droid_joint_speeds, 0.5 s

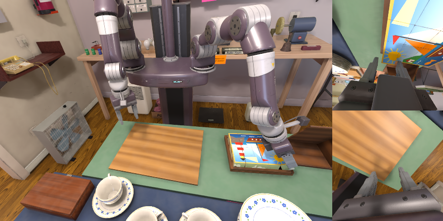R joints -12 18 24 117 0 21 152, 368 -122 901, 0 0 -100, 65 -76 0, 60. L joints 26 57 5 93 -72 32 -48, 445 504 833, -3 54 -84, -100 -6 -1, 52. Torso joints 695. Base. Camera 894 202 1357, -78 -22 -59, -20 98 -9

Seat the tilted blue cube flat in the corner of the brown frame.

[0.00, 0.00, 0.00, 0.00, 0.00, 0.00, 0.00, 0.37, 0.02, 0.03, 0.00, -0.03, 0.00, -0.01, -0.01, 0.88, 0.000, 0.000, 0.000, 0.000]
